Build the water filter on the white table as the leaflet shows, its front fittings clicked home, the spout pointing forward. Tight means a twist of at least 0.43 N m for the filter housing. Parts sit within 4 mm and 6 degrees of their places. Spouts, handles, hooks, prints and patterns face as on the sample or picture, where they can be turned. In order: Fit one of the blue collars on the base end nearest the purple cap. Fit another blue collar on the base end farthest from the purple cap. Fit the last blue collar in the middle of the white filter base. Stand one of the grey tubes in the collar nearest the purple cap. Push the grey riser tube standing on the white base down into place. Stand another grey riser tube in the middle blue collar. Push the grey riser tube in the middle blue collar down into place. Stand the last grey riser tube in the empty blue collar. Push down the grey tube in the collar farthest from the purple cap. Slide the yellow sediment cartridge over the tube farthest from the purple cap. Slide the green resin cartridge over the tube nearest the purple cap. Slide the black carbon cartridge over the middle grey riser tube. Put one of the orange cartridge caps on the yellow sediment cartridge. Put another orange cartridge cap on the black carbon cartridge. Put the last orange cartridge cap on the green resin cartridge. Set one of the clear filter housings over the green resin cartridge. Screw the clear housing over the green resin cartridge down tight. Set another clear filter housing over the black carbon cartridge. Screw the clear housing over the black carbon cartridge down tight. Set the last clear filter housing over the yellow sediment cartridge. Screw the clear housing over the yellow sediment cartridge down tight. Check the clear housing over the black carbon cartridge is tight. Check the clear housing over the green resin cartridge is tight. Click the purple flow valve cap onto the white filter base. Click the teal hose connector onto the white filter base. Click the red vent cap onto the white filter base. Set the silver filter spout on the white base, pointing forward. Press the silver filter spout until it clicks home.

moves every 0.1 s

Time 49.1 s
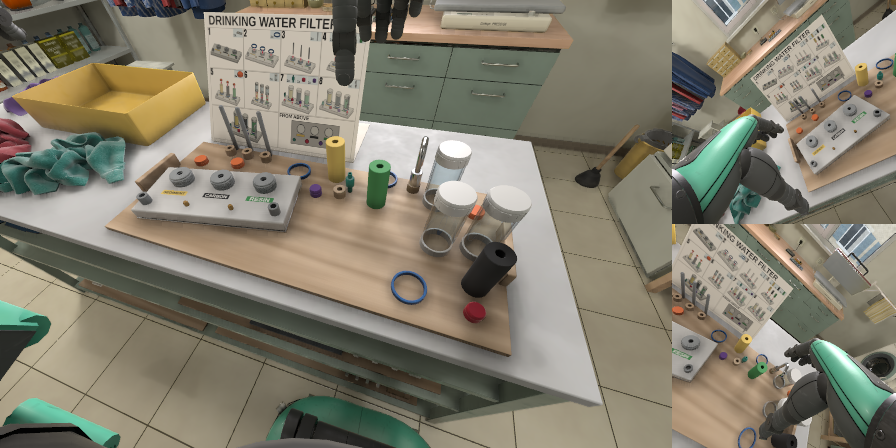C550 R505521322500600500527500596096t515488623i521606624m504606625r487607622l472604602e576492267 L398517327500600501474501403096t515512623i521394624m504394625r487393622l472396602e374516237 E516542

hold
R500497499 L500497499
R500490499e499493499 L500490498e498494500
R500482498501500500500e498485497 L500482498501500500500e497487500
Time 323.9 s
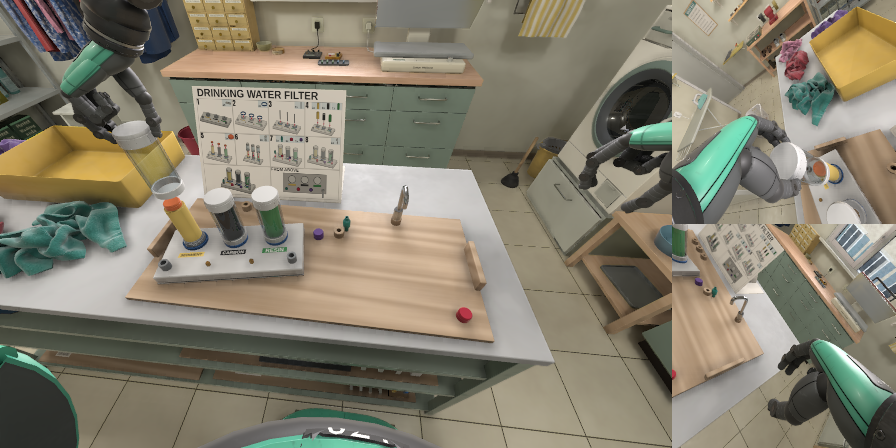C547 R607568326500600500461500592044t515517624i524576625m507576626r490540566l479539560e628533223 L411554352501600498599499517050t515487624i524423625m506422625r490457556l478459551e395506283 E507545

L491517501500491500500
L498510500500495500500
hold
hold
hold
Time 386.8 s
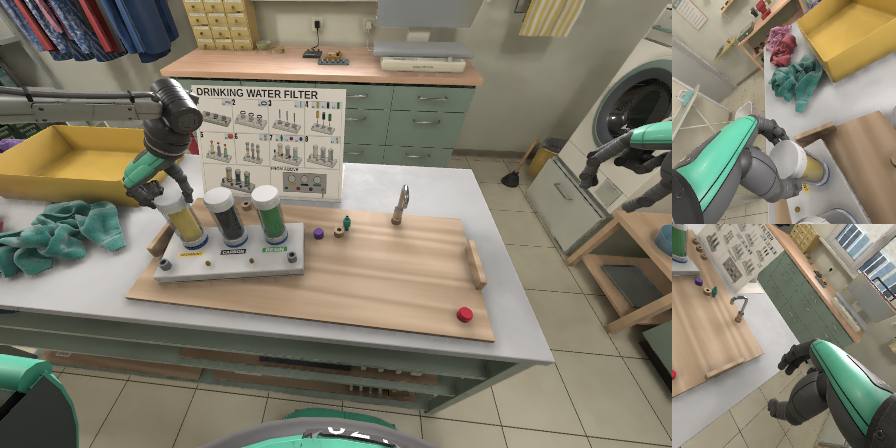C547 R607568326500600500461500592044t515517624i524576625m507576626r490540566l479539560e627533223 L410591352500600501599500513055t516488625i524418625m506418626r491459558l479460553e392519286 E507545

Lt500505500i500495500m500495500r500501501l500501501
Lm500494500r500500503l500500502
Lm500497500r500500504l500500502
Lt499501500r500501503l500499504
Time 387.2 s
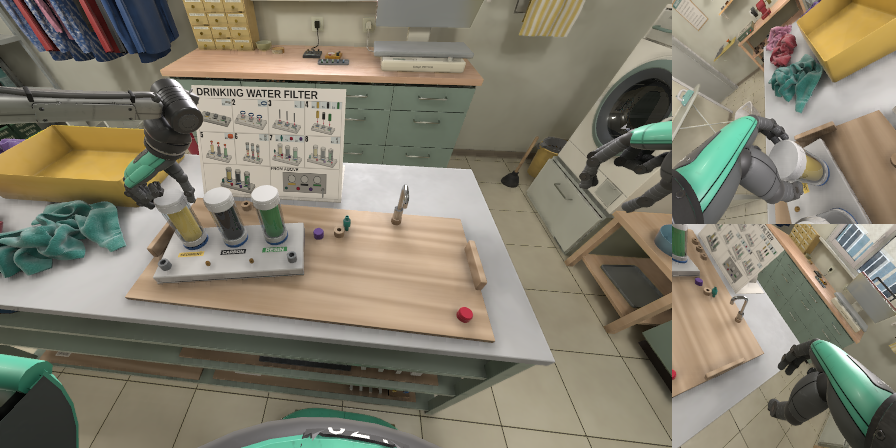C547 R607568326500600500461500592044t515517624i524576625m507576626r490540566l479539560e628533223 L410591352500600501599500513064t516492625i524414625m506413626r491460561l478460555e392519286 E507545

L500499499500497500500m500501500r499500502l500500503
L499499500500481500500r499500502l500500503
L499500500500464500500r500500502e518501518
L500500501500456500500r500500502
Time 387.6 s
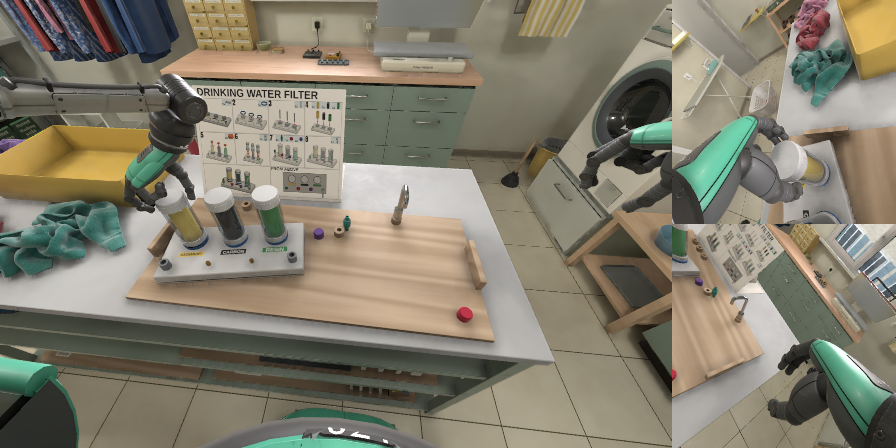C547 R607568326500600500461500592044t515517624i524576625m507576626r490540566l479539560e628533223 L410591352500600501588499547064t515493625i524414625m506413626r490460564l478460558e396519290 E507545

L500499501500457500500r500500502l500500501
L500499500500473500500
L500499499500491500500
Ll501501501
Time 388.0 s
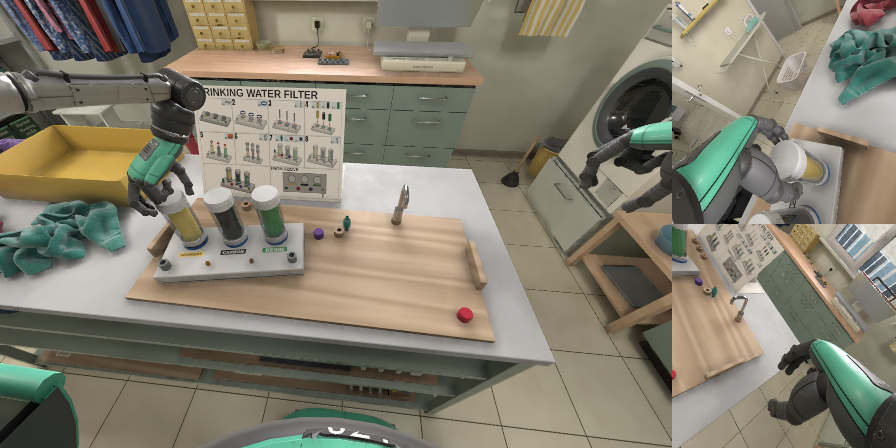C547 R607568326500600500461500592044t515517624i524576625m507576626r490540566l479539560e628533223 L410591352500600501568499573064t515493625i524414625m506413626r490460565l478460559e400521294 E507545

Lt500498500i499503500m500503500
Lt500496500i499505500m500505500
L500500501t500496500i500505500m500505500
Lt500496500i500505500m500505500
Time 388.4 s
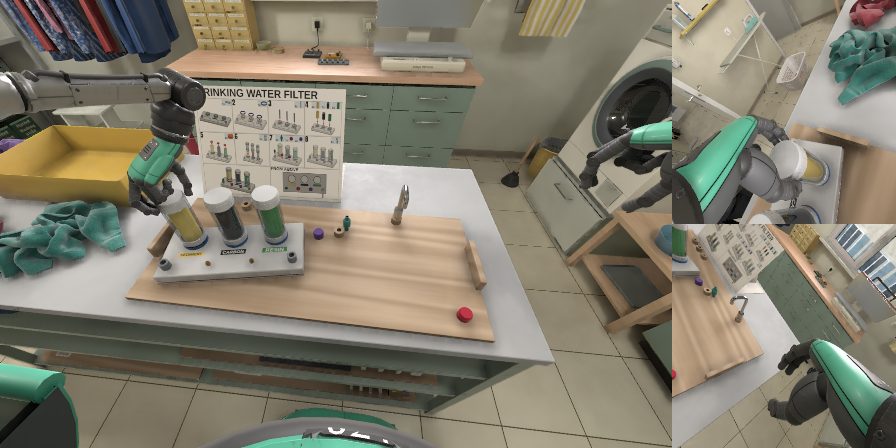C547 R607568326500600500461500592044t515517624i524576625m507576626r490540566l479539560e627533223 L410591352500600501569499573056t515489625i524418625m506418626r490460566l479461560e400521294 E507545

Lt500496500i500505500m500505500
Lt500496500i500500501m500501500
Lt500498500i500501500m500502499
Lt501489499i500505500m500505499r500499498l500500498
L500500500t501481497i499510498m500510497r500500497
Lt501479496i499512498m500511497l501500497
Lt501478496i499513498m500513497r500500497
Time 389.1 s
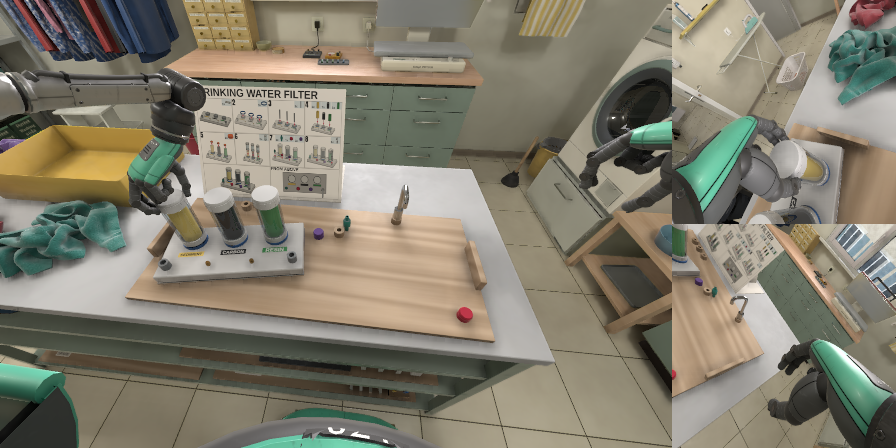C547 R607568326500600500461500592044t515517624i524576625m507576626r490540566l479539560e628533223 L410591352500600501569499573051t515486624i524420625m506420625r490460563l479461557e400521294 E507545

Lr500500497l501499497
hold
Lr500500497l500500498
Ll500500498
L500499500500503500500
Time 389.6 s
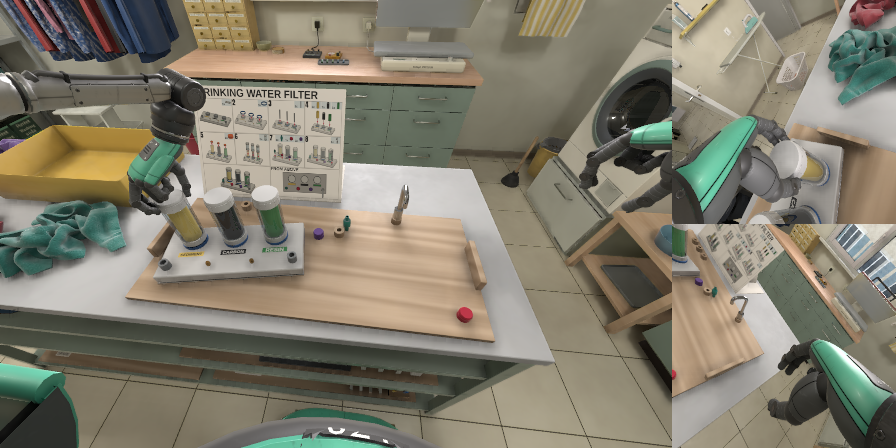C547 R607568326500600500461500592044t515517624i524576625m507576626r490540566l479539560e628533223 L410591352500600501569499573051t515486624i524421625m506420625r490460559l479460554e400521294 E507545

L500500500500519500500r500499498l500499498
L500500500500536500500e488491488
L500500500500544500500
L500500500500543500500t501483498i499509499m500509499
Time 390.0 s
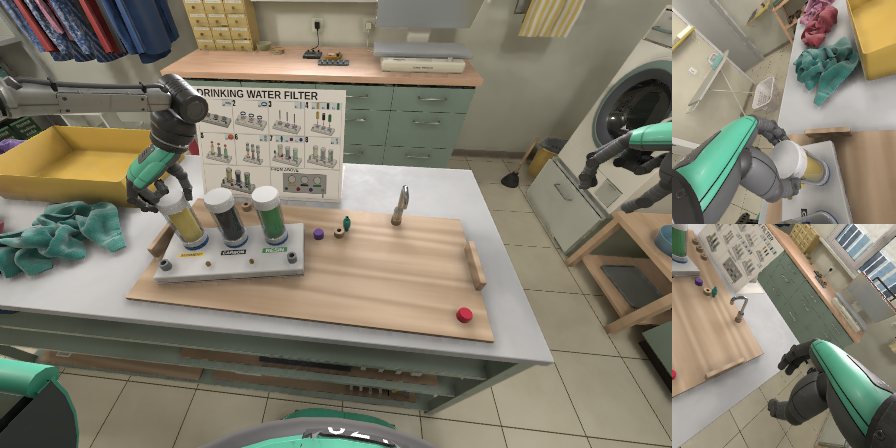C547 R607568326500600500461500592044t515517624i524576625m507576626r490540566l479539560e627533223 L410591352500600501593500536051t515486624i524421625m506420625r490459557l479459552e395519289 E507545

L500500500500527501500t500494500i500503500m500503500
Lt500501500i500499500m500499500
L500500500500501500500i500499500
Lt500501500i500498500m500498500
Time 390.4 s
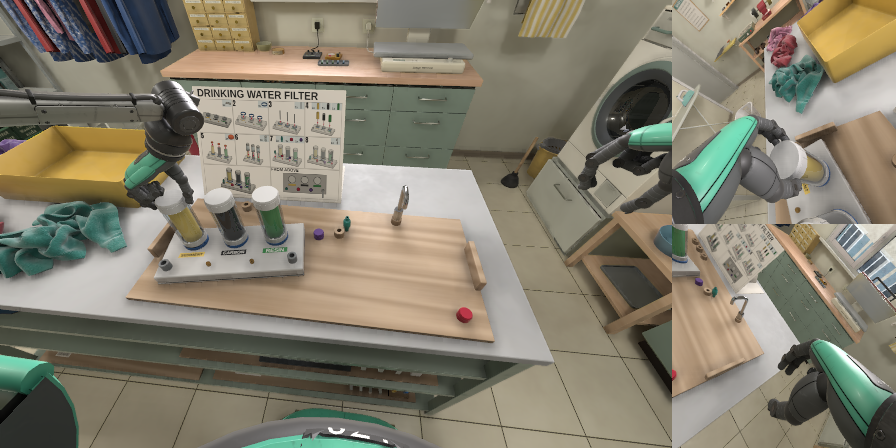C547 R607568326500600500461500592044t515517624i524576625m507576626r490540566l479539560e628533223 L410591352500600501599500513054t515488624i524419625m506419625r490459557l479459552e392519286 E507545

Lt500502500i500498500m500498500
L500500500t500505500i500495500m500494500r500500502l500501501
Lm500495500l500500503
Lm500497500r500499505l500501503
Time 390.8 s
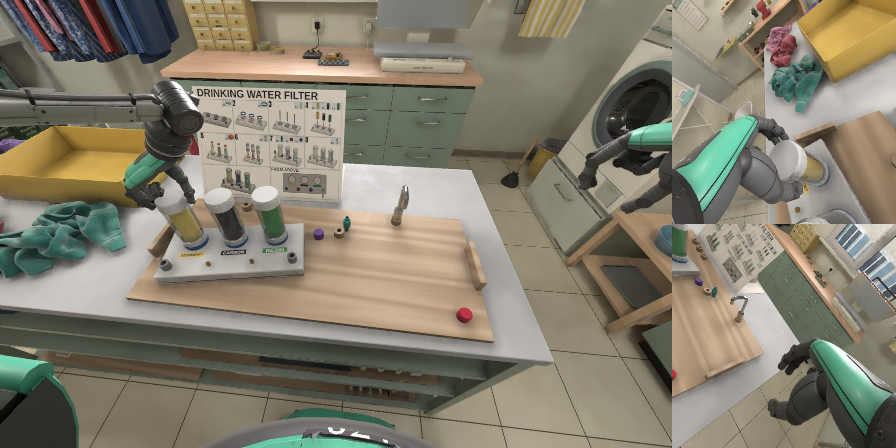C547 R607568326500600500461500592044t515517624i524576625m507576626r490540566l479539560e628533223 L410591352500600501599500513064t515492624i524414625m506414625r490460559l478460554e392519286 E507545

Lt500501500r500500504
L500499500500497500500l500500502
L500499500500481500500r499500502l500500502e511497510
L499500500500464500500r499500502
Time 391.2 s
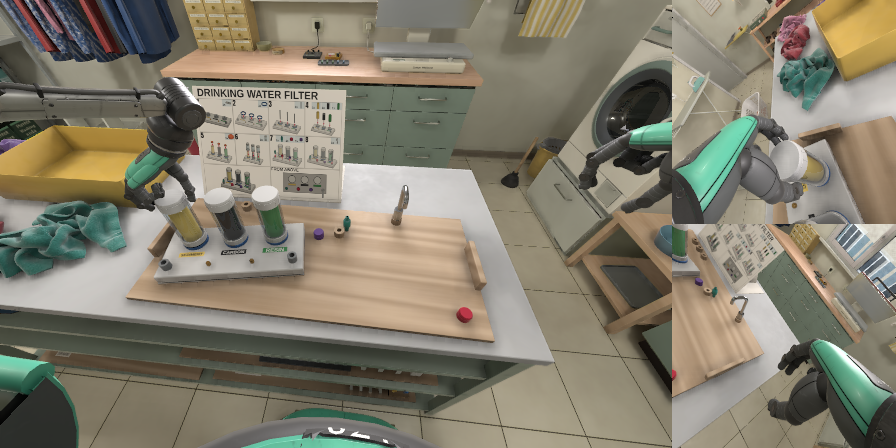C547 R607568326500600500461500592044t515517624i524576625m507576626r490540566l479539560e628533223 L410591352500600502595500532065t515493624i524414625m506414625r490459563l478460557e394518288 E507545

L500500501500456500500r500500502l500500502
L500500501500457499500r500500502
L500500500500473500500r500500502l501500502
L500499499500491500500
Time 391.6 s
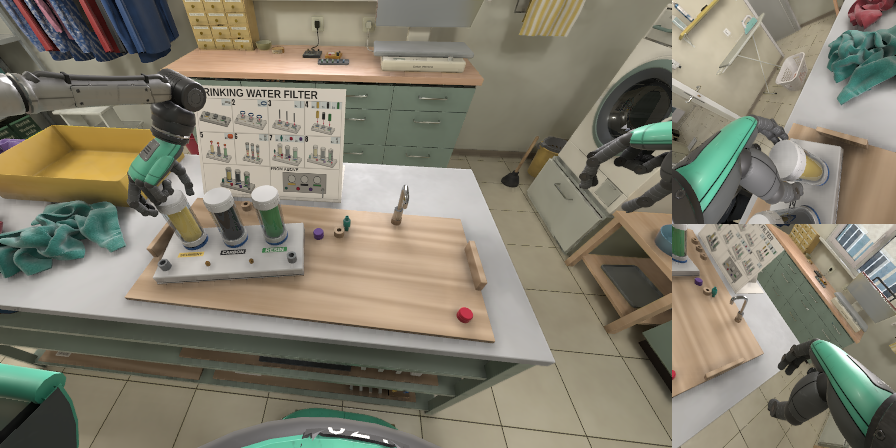C547 R607568326500600500461500592044t515517624i524576625m507576626r490540566l479539560e628533222 L410591352499600501568500573065t515493624i524414625m506414625r490459566l478460559e400521294 E507545

hold
Lt500497500i500503500m500503500
Lt500495500i500505500m500505500
Li500505500m500505500
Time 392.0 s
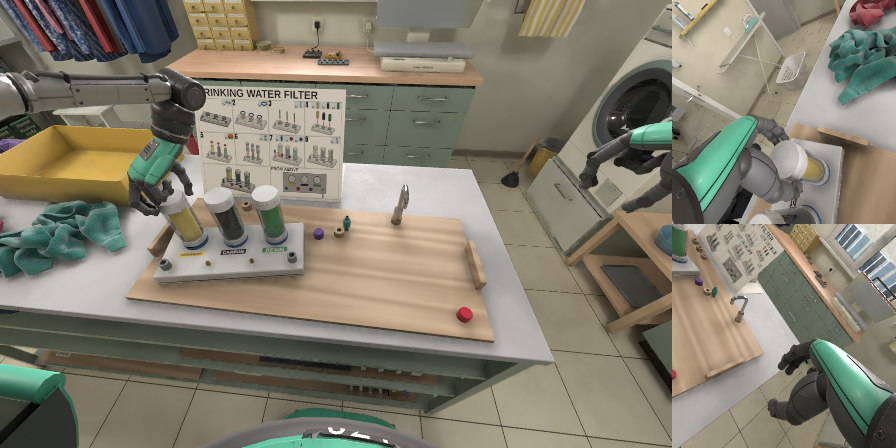C547 R607568326500600500461500592044t515517624i524576625m507576626r490540566l479539560e627533223 L410591352500600501569499573058t515490624i524417625m506417625r490459566l479460559e400521294 E507545

Lt500495500i500505500m500505500
Lt500496500i500501500m500505500
Lt500496500m501500500
L500500500i500502500m500502500
Lt500488499i499507500m500506499r500500498l500500498
Lt501480497i499511499m499511498r500500497
Lt501479496i499511498m500511497l501500497
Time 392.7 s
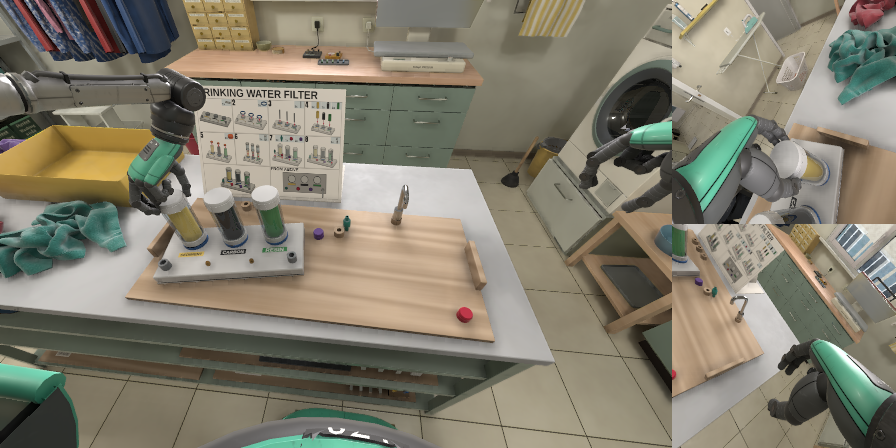C547 R607568326500600500461500592044t515517624i524576625m507576626r490540566l479539560e628533223 L410591352500600501569499573051t515486624i524420626m506420626r490459565l479460558e400521294 E507545

Lt501478496i499513498m500512497r500500497
Lm500512497r500500497l501499498
Ll500500498
Lr500500497l500500498
hold
L500500500500503500500t502478496r500499497l500499498
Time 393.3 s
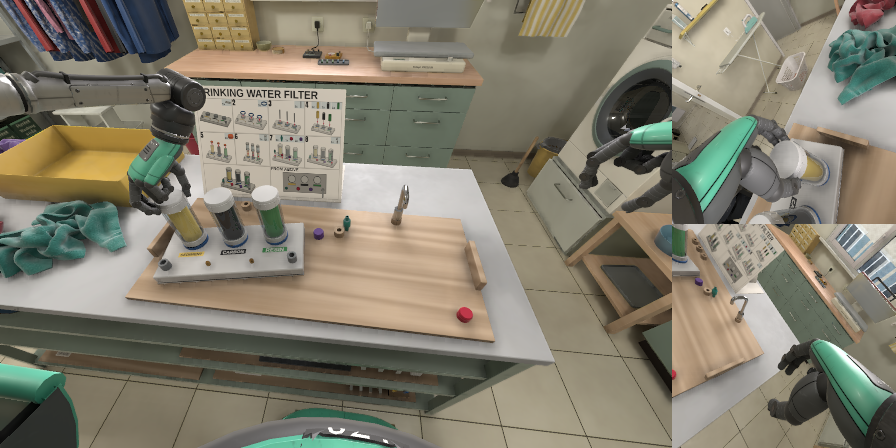C547 R607568326500600500461500592044t515517624i524576625m507576626r490540566l479539560e628533223 L410591352500600501569499573050t515486624i524421625m506420625r490460560l479460554e400521294 E507545

L500500500500519500500e495494495
L500500500500536500500
L500500500500544500500t501478496r500499498l500499498
L500500500500543501500t501483497i499509499m500509498e481495480
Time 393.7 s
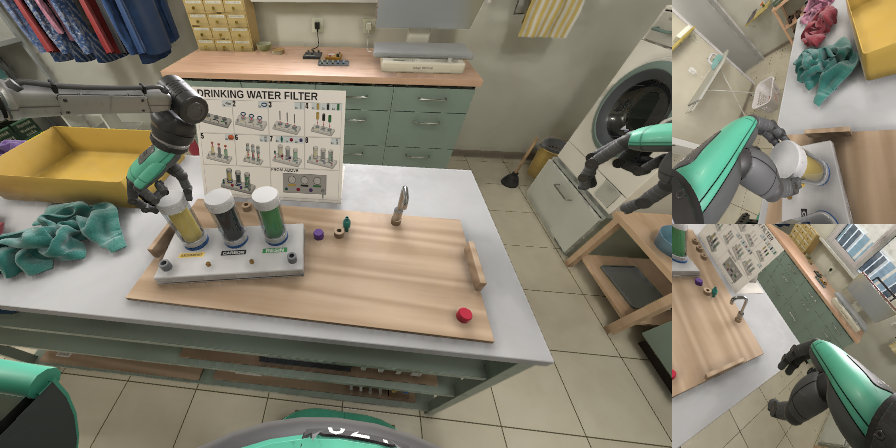C547 R607569326500600500461500592044t515517624i524576625m507576626r490540566l479539560e627533223 L410591352500600501593499536050t516486624i524420625m506421625r490459558l478459552e395520289 E507545

L500500500500527501500t500494500i500503500m500503500r500500499l501500500
Lt500501500i500499500m500499500r500501501l500501501
L500500500500501500500t499501500i500499500m500498500
Lt499501500i500498500m500498500r500500501
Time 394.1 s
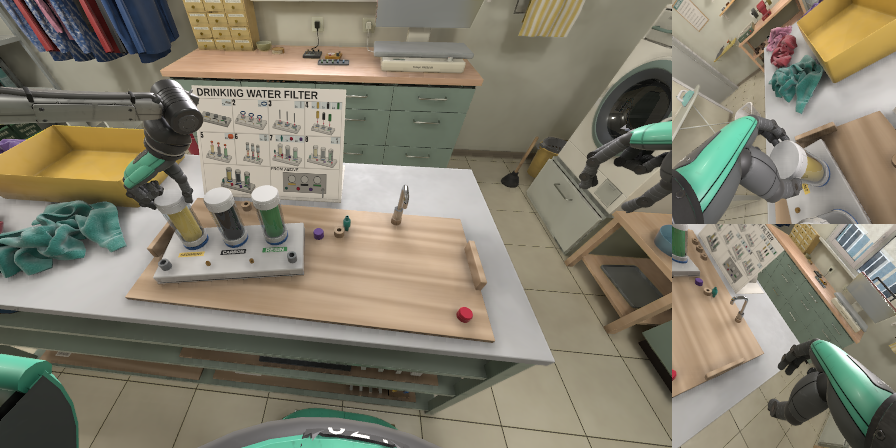C547 R607568326500600500461500592044t515517624i524576625m507576626r490540566l479539560e628533223 L410591352500600501599500512054t516488624i524419625m506419625r490459558l478459552e392518286 E507545

Lt500502500i500498500m500498500
L500500500t500505500i500495500m500495500r500500502l501500502
Lt499505500r500501504l500500503
Lt499503500m501497500r500501504l500501503
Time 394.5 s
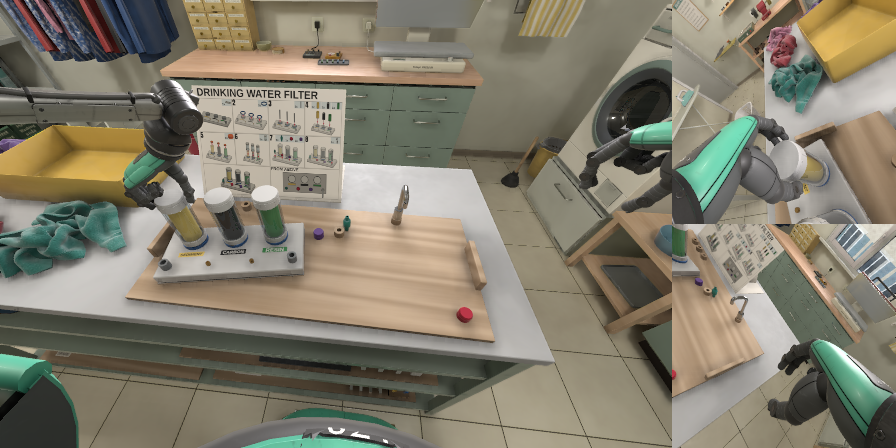C547 R607568326500600500461500592044t515517624i524576625m507576626r490540566l479539560e628533223 L410591352500600501599500513063t516492624i524414625m506414625r490460561l478460555e392518286 E507545

Lr500500504l500500503
L500500500500497500500r500499503
L500500500500481500500r500500503l500500502
L499499500500463500500l500500502
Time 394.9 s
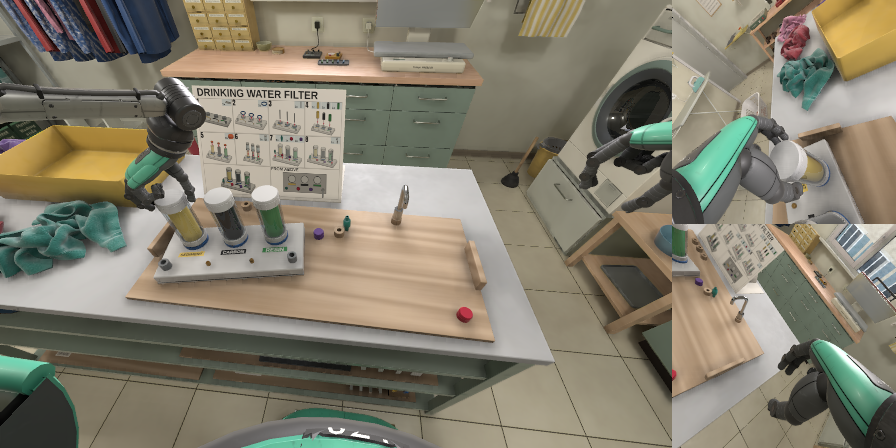C547 R607568326500600500461500592044t515517624i524576625m507576626r490540566l479539560e628533223 L410591352500600501595500532064t515493624i524414625m506414625r490460565l478460557e394519288 E507545

L500499501500456500500r500500502e521503520
L500500501500458499500l501501502
L500499500500473499500
hold
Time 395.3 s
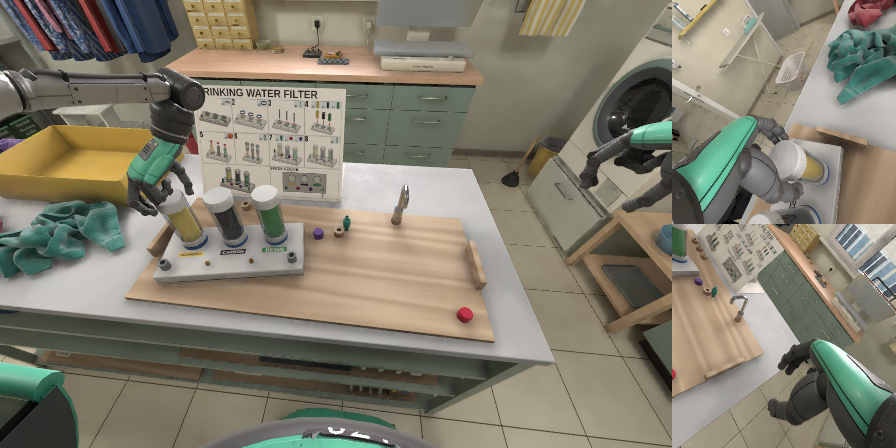C547 R607568326500600500461500592044t515517624i524576625m507576626r490540566l479539560e627533222 L410591352500600501568499573064t515493624i524414625m507414625r490459566l479461560e400521294 E507545

hold
Lt500497500i500503500m500503500
Lt500495500i500506500m500505500
Lm500505500
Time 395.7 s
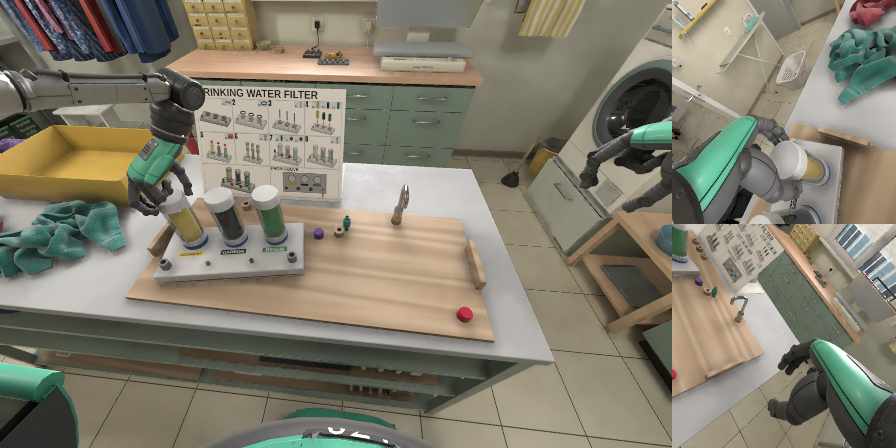C547 R607568326500600500461500592044t515517624i524576625m507576626r490540566l479539560e628533223 L410591352500600501569499573057t515490624i524418625m506417625r490459566l479461560e400521294 E507545

Lt500496500i500505500m500505500
L500500500t500496500i500505500m500502500
Lt500496500i499505500m500500499
Li499502500m500503499
Lt501487499i499505500m500507499r500500497l500500498
Lt501479497i499509499m500511498
Lt501479497i499511499l501500497
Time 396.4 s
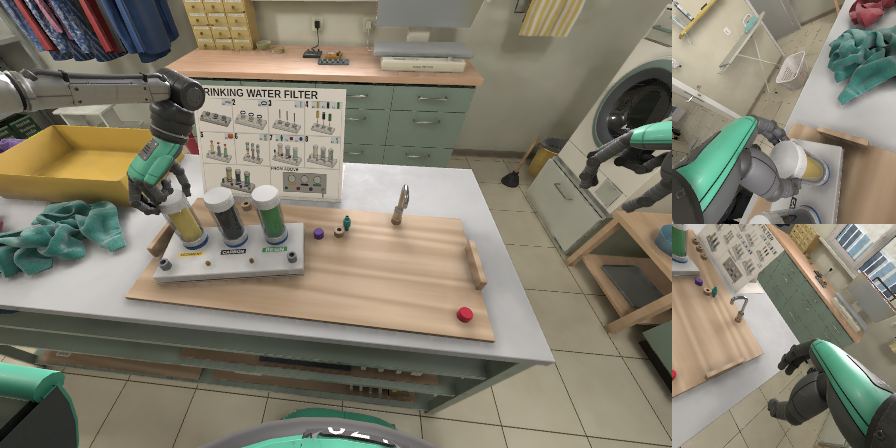C547 R607568326500600500461500592044t515517624i524576625m507576626r490540566l479539560e628533223 L410591352500600501569499573051t515486625i524420626m507420625r490459564l479461558e400521294 E507545

Lt501478496i499513498m499513497r500500497
Ll501499497
Lr499500497
Lr499500497l500500498
Ll500500498
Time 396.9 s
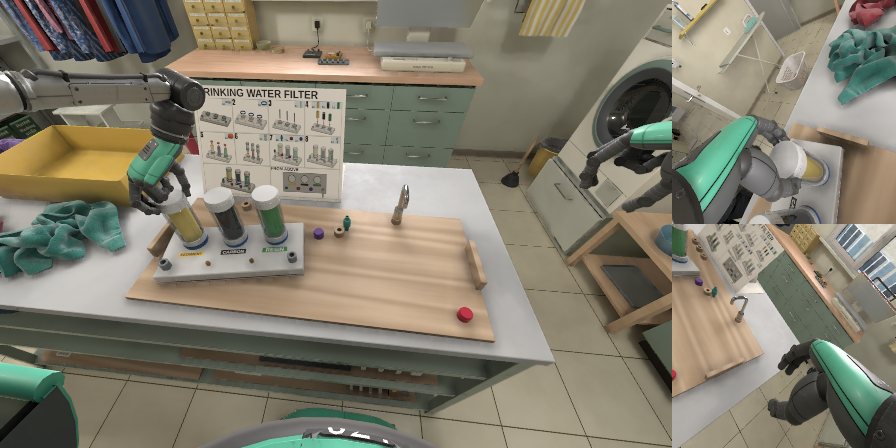C547 R607568326500600500461500592044t515517624i524576625m507576626r490540566l479539560e628533223 L410591352500600501569499573050t515486625i524421625m506420625r490460560l479460554e400521294 E507545

L500500500500503500500m500512498r500499497l500500498
L500500500500519500500
L500500500500536500500r500499498l500499498
L500500500500544501500e484492484
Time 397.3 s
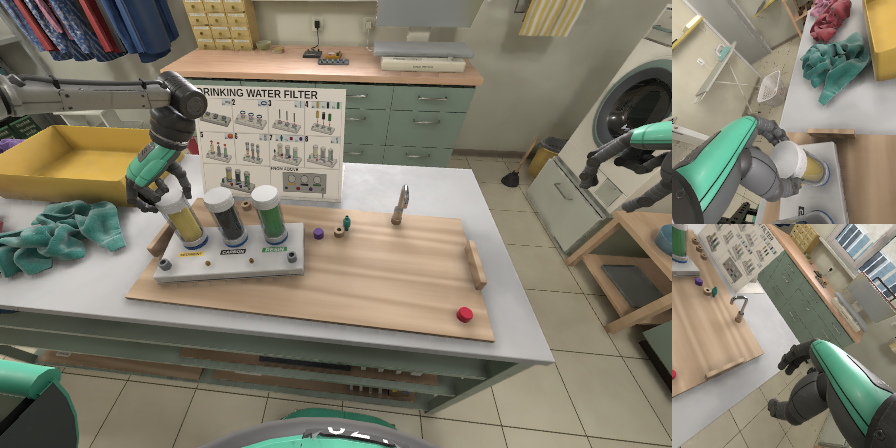C547 R607568326500600500461500592044t515517624i524576625m507576626r490540566l479539560e627533223 L410591352500600501590500544050t516486624i524421625m506420625r490459557l479459552e397520291 E507545

L501500499500543501500t500483497i499509499m500509498r500499499
L501500499500527500500t500494500i500503500m500503500r500500501l500500501
Lt499500500i500499500m500499500l500501501
Lt499501500i500499500m500499500
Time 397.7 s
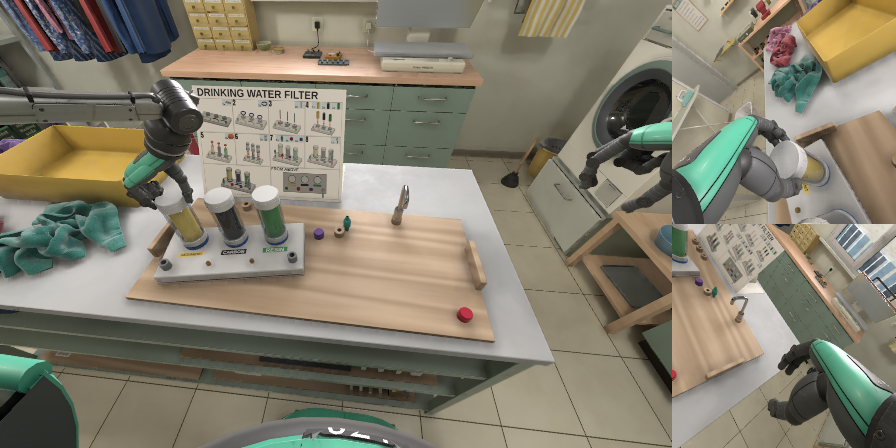C547 R607568326500600500461500592044t515517624i524576625m507576626r490540566l479539560e628533223 L410591352500600501599500512053t516487625i524420626m506419626r490459558l478460552e392519286 E507545

Lt499501500i500498500m500498500
L500500500500500500500t499502500i500498500m500498500
Lt499506500i500495500m500495500r500500501l501500501
Lt499505500i500495500m500495500r500500502l501501502
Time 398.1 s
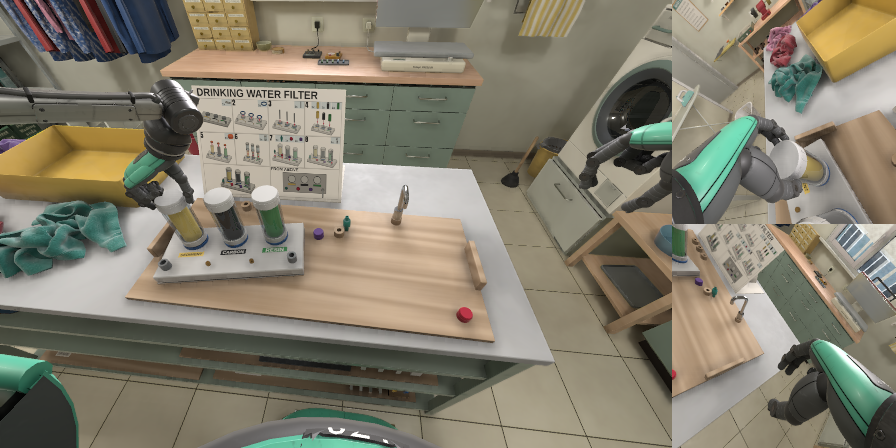C547 R607568326500600500461500592044t515517624i524576625m507576626r490540566l479539560e628533223 L410591352500600501599500512061t515491625i524416626m506415626r490459559l478460553e392519286 E507545

L500500500i500497500m500497500l501501505
Lt500501500r500502504
L500500500500497500500r500502504
L500500500500481500500l500500503
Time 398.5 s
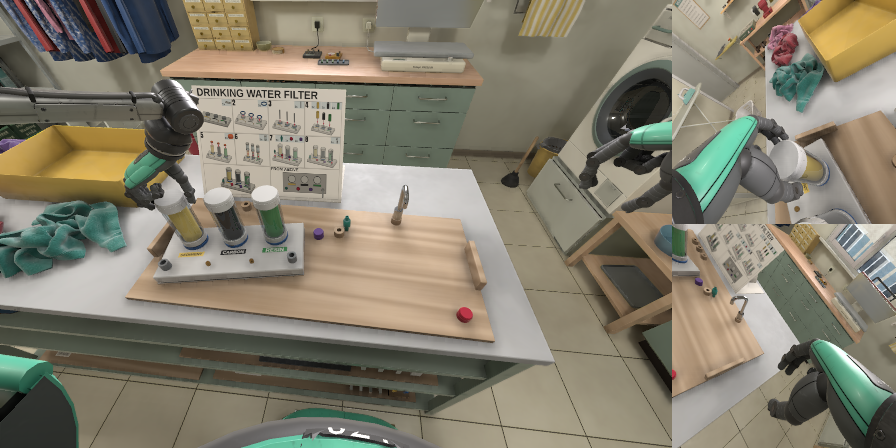C547 R607568326500600500461500592044t515517624i524576625m507576626r490540566l479539560e628533223 L410591352500600501598500518065t515493625i524414626m506413626r490461563l479461558e392519286 E507545

L499500500500463500500r500500502l500500502
L500499501500455500500r500500502e520504519
L500499501500457500500
L500499500500474500500r500499501
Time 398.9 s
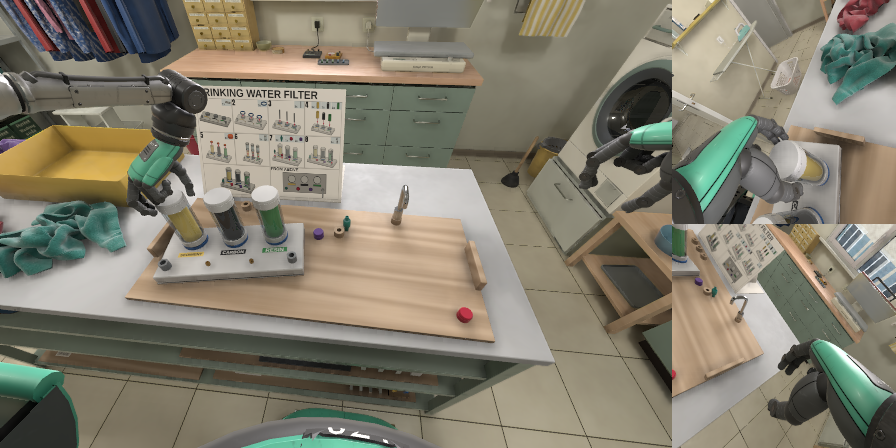C547 R607568326500600500461500592044t515517624i524576625m507576626r490540566l479539560e627533222 L410591352499600501570500571065t515493625i524414626m506413626r490461565l479461559e399521293 E507545

L500500499500491500500r500499501
hold
Lt500498500i500502500m500503500
Lt500496500i500504500m500505500
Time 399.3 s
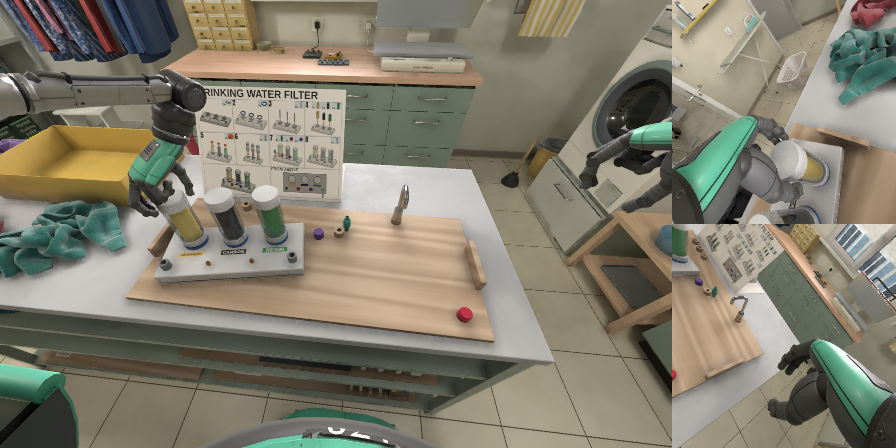C547 R607568326500600500461500592044t515517624i524576625m507576626r490540566l479539560e628533223 L410591352500600501568500573063t515492625i524415626m506415626r490460566l479461559e400521294 E507545

Li500505500m500505500
Lt500496500i500505500m500505500
Lt500496500i500505500m500505500
Lt500496500i499500500m500501500
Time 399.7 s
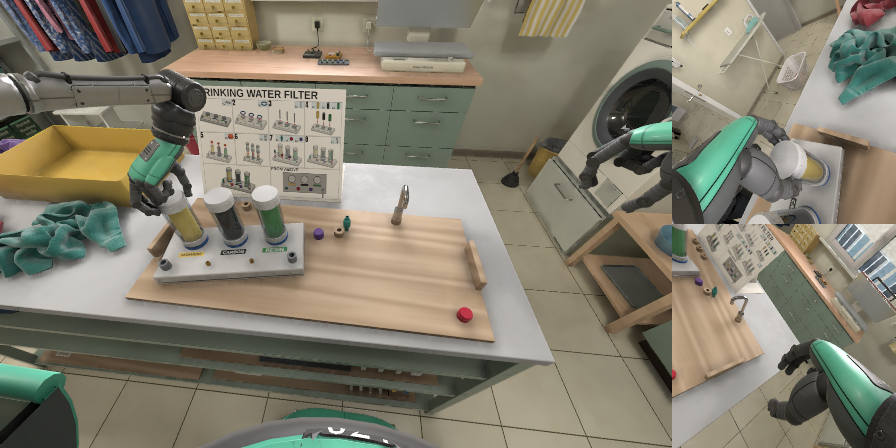C547 R607568326500600500461500592044t515517624i524576625m507576626r490540566l479539560e628533223 L410591352499600501568500573054t515488625i524420626m506420626r490460566l479461559e400521294 E507545

Lt500500499i499500500m500501500
Lt500492499i499504499m500504498r500500499l500500499
Lt501484498i500509499m500509498r500500497l501500497
Lt501479497i500512499m500512497
L500499500r500500497
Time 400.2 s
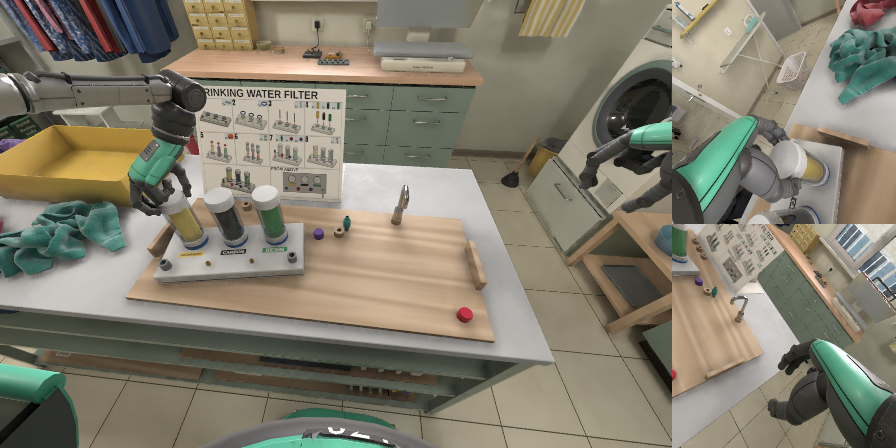C547 R607568326500600500461500592044t515517624i524576625m507576626r490540566l479539560e628533223 L410591352500600501568500573051t515486624i524421625m506420625r490460563l479461557e400521294 E507545

Lt501478496i499512498m500513497r500500497l501500497
Li499512498
Lr500500497
Lr500500497l500500498
L500499500500503500500
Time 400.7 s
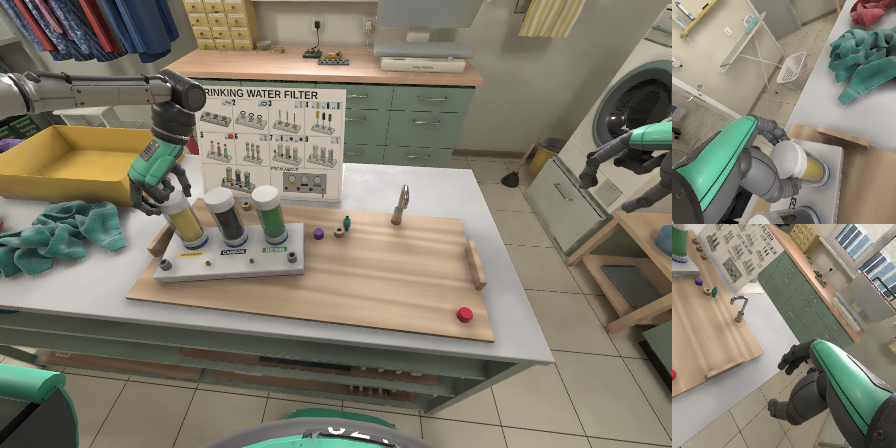C547 R607568326500600500461500592044t515517624i524576625m507576626r490540566l479539560e628533223 L410591352500600501568500573051t516486624i524421625m506421625r491460560l480461554e400521294 E507545

L500499500500519500500
L500500500500537500500r499499498l500499499e486492486
L500500500500545500500
L500500500500543500500t500484498i499509499m500509498
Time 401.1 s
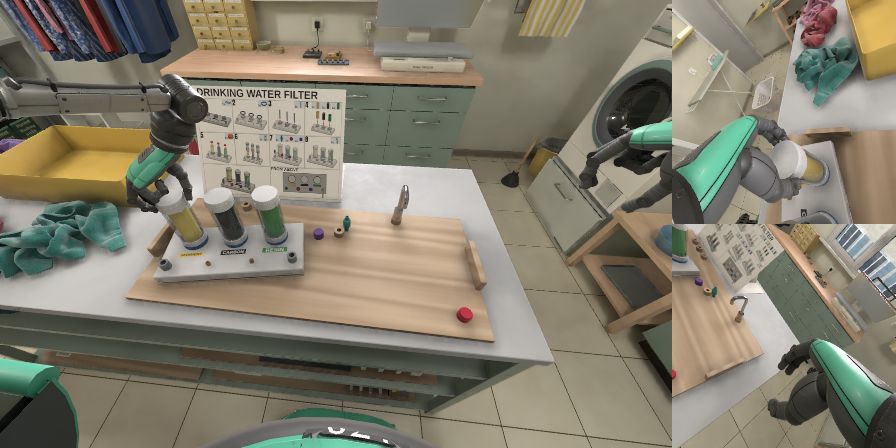C547 R607568326500600500461500592044t515517624i524576625m507576626r490540566l479539560e627533223 L410591352500600501593500536051t515486624i524421625m506421625r490460557l479460552e395519289 E507545

L501500500500527500500t500494500i500503500m500503500r500500501l500501500
Lt500501500i500499500m500499500r501501501
Lt500501500i500499500m500499500
Lt500501500i500498500m500498500l501500501
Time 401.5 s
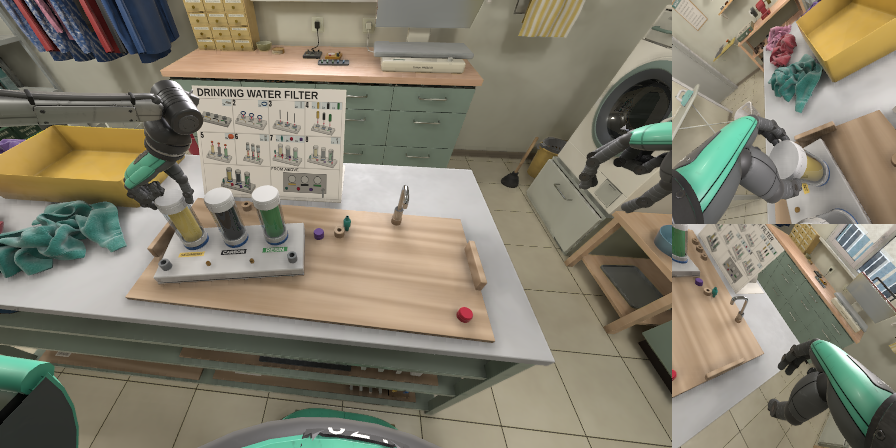C547 R607568326500600500461500592044t515517624i524576625m507576626r490540566l479539560e628533223 L410591352500600501599500513054t516488624i524419625m506419625r491460558l479461552e392519286 E507545

Lt500502500i500498500m500498500
Lt500505500i500495500m500495500r500500501l500500501
Lm500494500r499500502l500500502
Lm500497500r499499505l500499504
